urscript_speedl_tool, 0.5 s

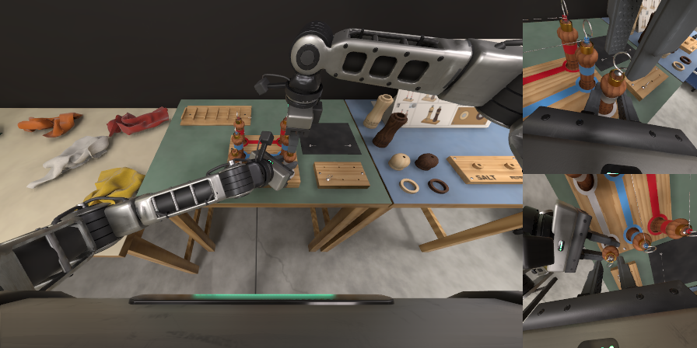R 80 322 324, 0 100 0, 15 0 99, 26. L 81 400 326, 63 47 62, 70 0 -71, 27. Base. Head 0 55. Camera 490, 0 82 57, 100 0 0

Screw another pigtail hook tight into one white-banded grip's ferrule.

speedl(in_tool([0.001, 0.000, -0.001, -0.04, 0.02, -2.23]), a=5) # right
rq_move(194) # right
speedl(in_tool([0.000, 0.000, 0.000, 0.00, 0.00, 0.00]), a=5) # left
rq_move(255) # left
set_base([0.000, 0.000, 0.000])
set_head([0.00, 0.00])
